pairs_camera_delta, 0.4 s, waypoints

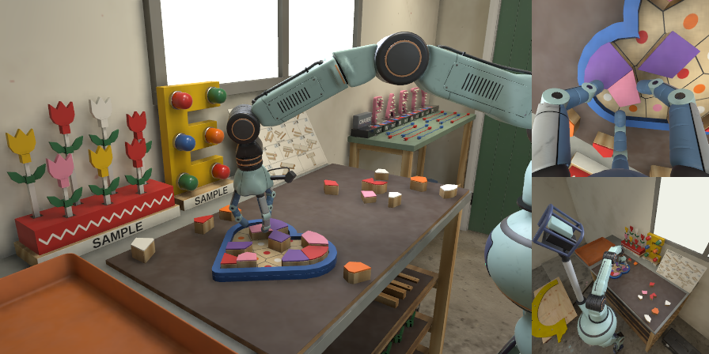R -17 107 1022, 12 89 43, -59 42 -69, 52, tips 0 -34 146, 29 17 147, -30 17 147. Base. Camera 481, -2 -95 -31

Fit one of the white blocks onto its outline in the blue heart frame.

position x=+0 y=-14 z=-5 rotation rx=+0.0 ry=+0.5 rz=+0.2 grip=+1 thumb thumb_x=+0 thumb_y=+0 thumb_z=+0 index index_x=-1 index_y=+0 index_z=+0 middle middle_x=+1 middle_y=+0 middle_z=+0 | base forward=+0 left=+0 turn_left=+0.0
